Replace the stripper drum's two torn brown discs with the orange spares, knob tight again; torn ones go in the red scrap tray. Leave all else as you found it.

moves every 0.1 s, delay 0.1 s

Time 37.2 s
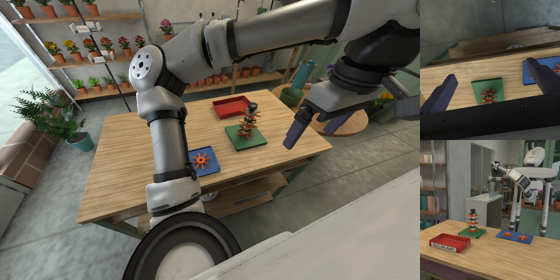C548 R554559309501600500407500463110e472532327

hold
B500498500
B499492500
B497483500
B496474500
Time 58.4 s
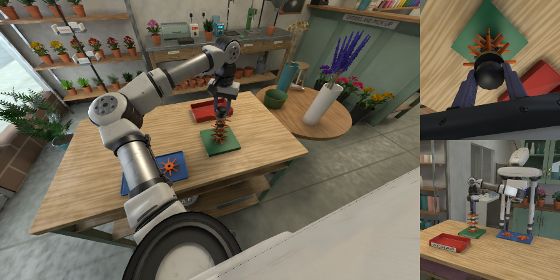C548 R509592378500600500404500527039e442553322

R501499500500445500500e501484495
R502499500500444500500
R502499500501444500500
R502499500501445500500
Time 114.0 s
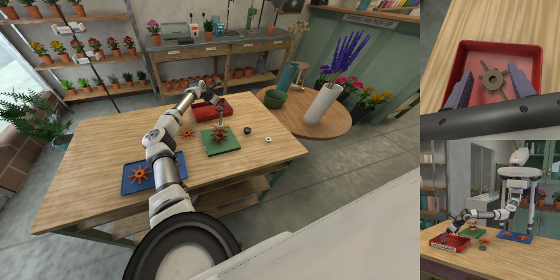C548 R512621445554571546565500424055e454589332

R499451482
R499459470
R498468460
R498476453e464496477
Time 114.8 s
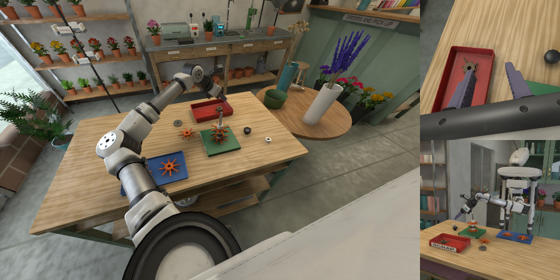C548 R511596412553571546565501424048e429580315

R498485447
R498485448
R498485448
R498486454
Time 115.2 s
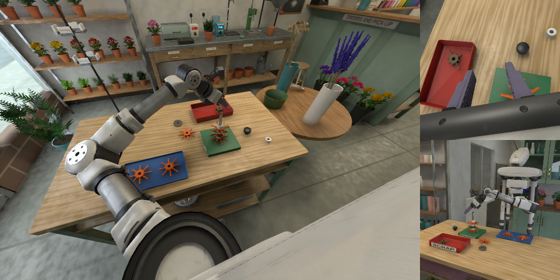C548 R511590390553571546565501424048e419578303

R499489463
R500494477
R500498490
hold
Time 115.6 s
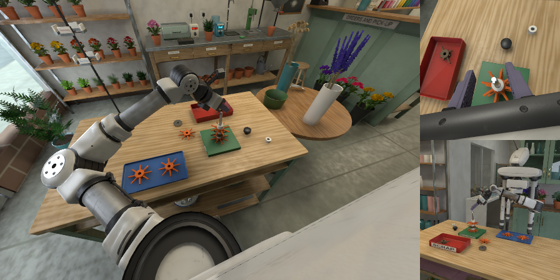C548 R510587379554571546565500424048e415576297

hold
R500508500
R500518499
R499530500
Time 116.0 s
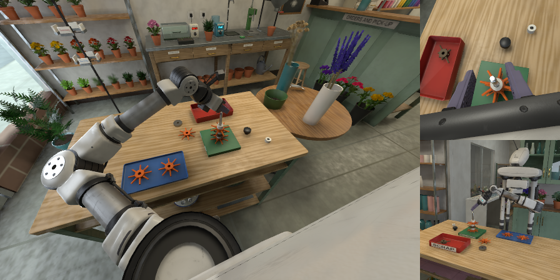C548 R510591379554571546565500424048e414578297

R499537500
R500539500
R500537500
R500528500
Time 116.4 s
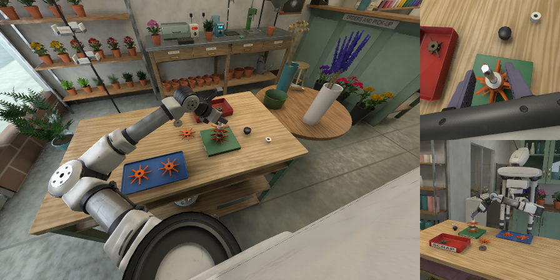C548 R510606379554571546565500424048e414587294

R500519499
R500509499
R500503500
hold
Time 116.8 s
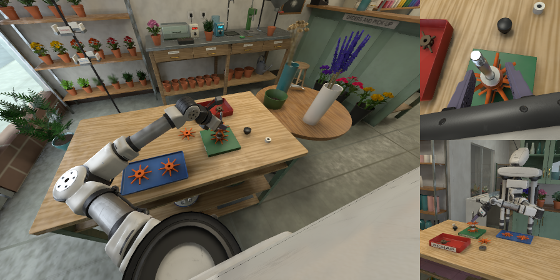C548 R510611379554571546565500424048e414590293

R500500500500500500460
R500500500500500500460
R500500500500500500460
hold
R500500500500500500463
hold
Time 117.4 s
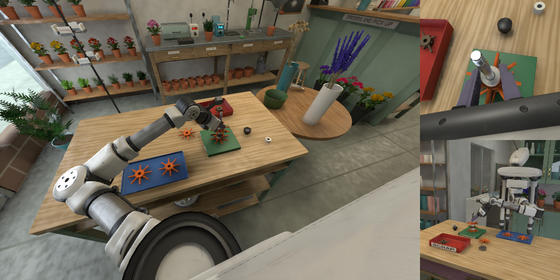C548 R510611379554571546565500424027e414590293

hold
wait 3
R500488500e501496503
R500474500e501489505
R500463500
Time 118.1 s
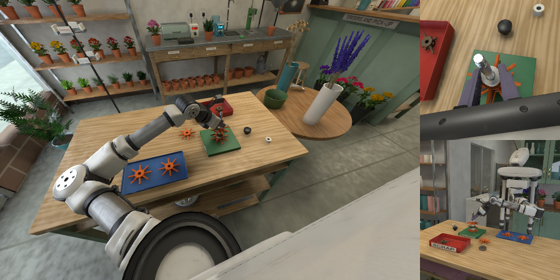C548 R510605379554571546565500424027e414588294

R500458500
R500456500
R499458500
R496470498
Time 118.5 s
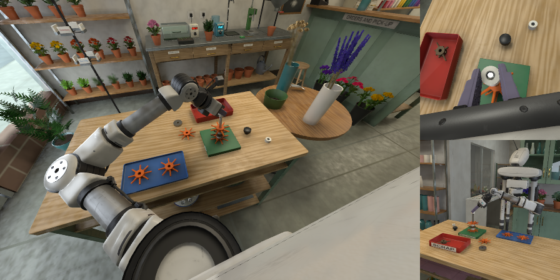C548 R510588379554571546565500424027e415578297

R489486496
R479505493
R470520489
R464530486
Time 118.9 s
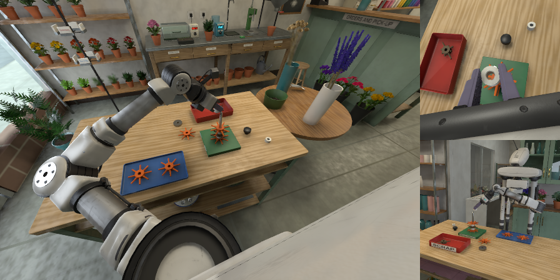C548 R502588376554571546565500424027e411580290

R462533485
R464536487
R468539488
R473543490
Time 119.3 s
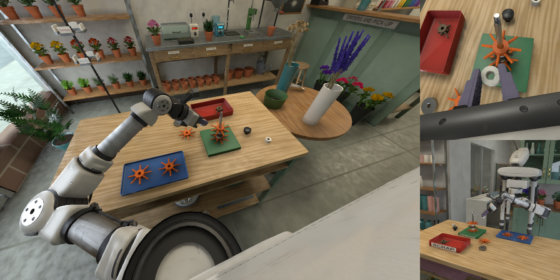C548 R486605369554570546565500424027e407593274

R479544492
R485545494
R489546496
R493544498e507527485
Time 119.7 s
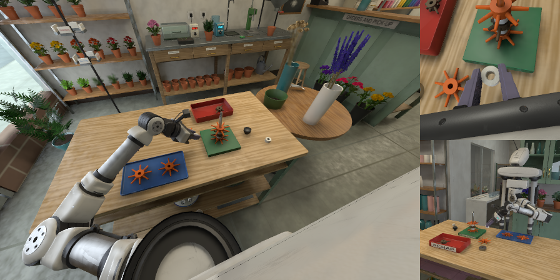C548 R480622367554571546565500424027e408605263

R497540499
R499530499
R500519499
R500508500
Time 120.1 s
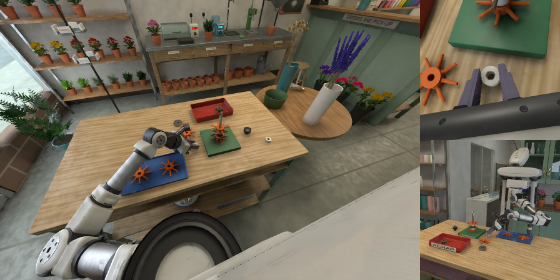C548 R479635366554571546565500424027e410613260

hold
hold
R500500500500500500521
hold
hold
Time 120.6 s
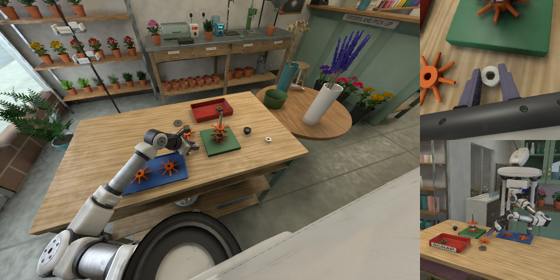C548 R479636366554571546565500424029e410613260

hold
hold
hold
R500495500
R499485500
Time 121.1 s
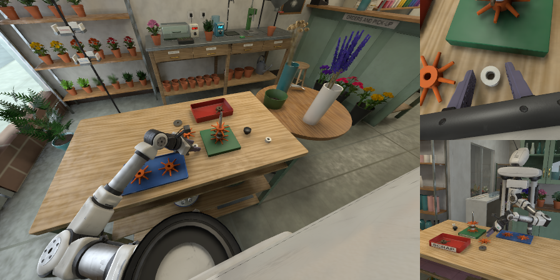C548 R479636366554571546565500424048e410613260

R503474502500500500507
R510465504
R518462506
R524461509
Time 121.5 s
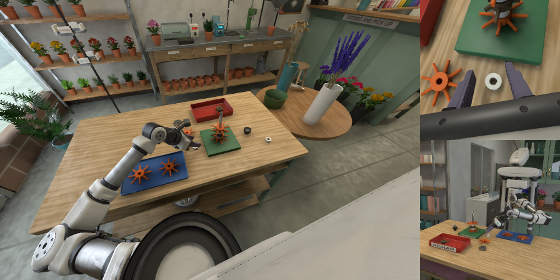C548 R482624368554571546565500424048e408605266

R528462511
R530462512
R530462512
R530462512
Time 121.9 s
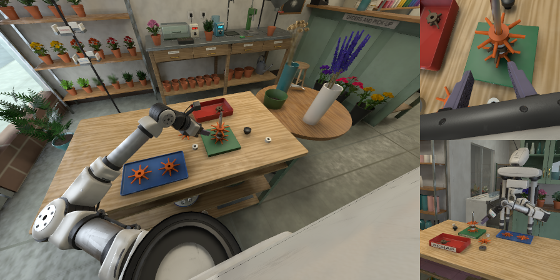C548 R494608372554571546565500424055e409594281

R530462511
R529463511
R525467510
R520475508
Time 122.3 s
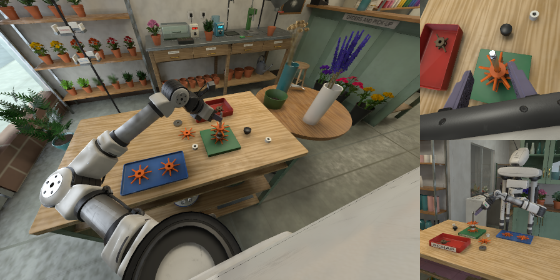C548 R506592377554571546565500424055e414582295

R513484504
R505493502
hold
hold
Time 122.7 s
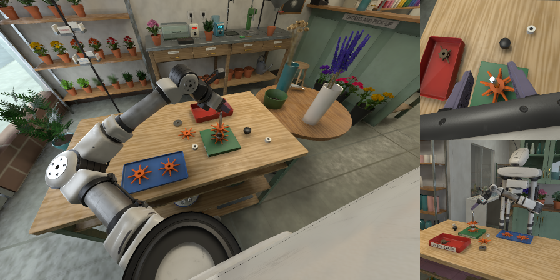C548 R510586379554571546565500424055e415578298

hold
R500510500
R500521500
R499533500
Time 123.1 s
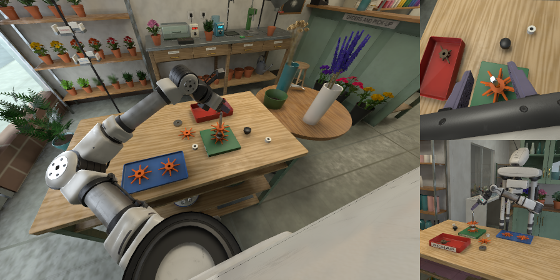C548 R510589379554571546565500424055e415581297

R499541500
R500544499e499529492
R501542499
R500532500
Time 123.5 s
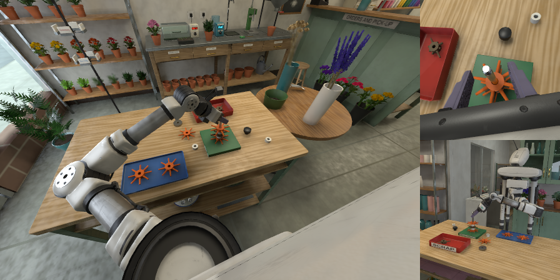C548 R510606379554571546565500424055e415592294

R500521500
R500510500
hold
hold
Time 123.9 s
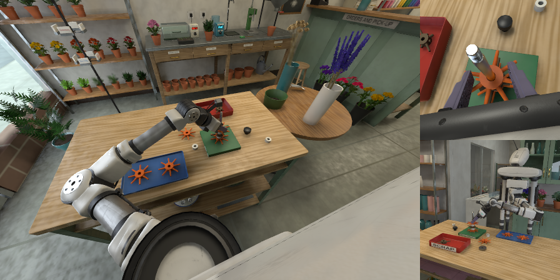C548 R510614379554571546565500424055e415595293

R500500500500500500460
R500500500500500500460
R500500500500500500460
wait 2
R500500500500500500460
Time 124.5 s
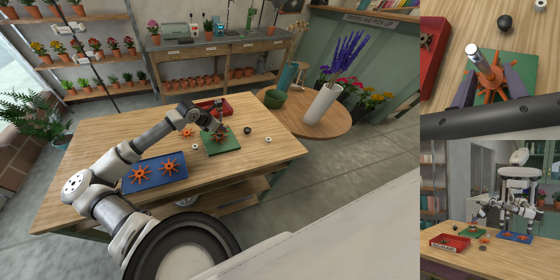C548 R510613379554571546565500424034e415595293

R500500500500500500490
R500500500500500500490
R500500500500500500490
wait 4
R500488500
R500474500
R500462500
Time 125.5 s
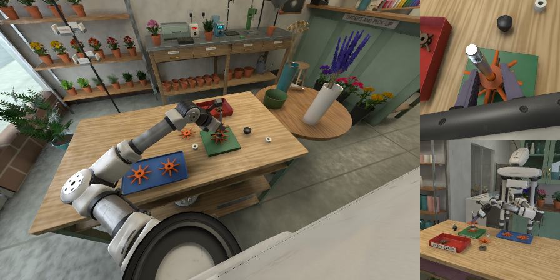C548 R510610379554571546565500424034e415592294

R500456500
R499453500
R500454500
R504462499
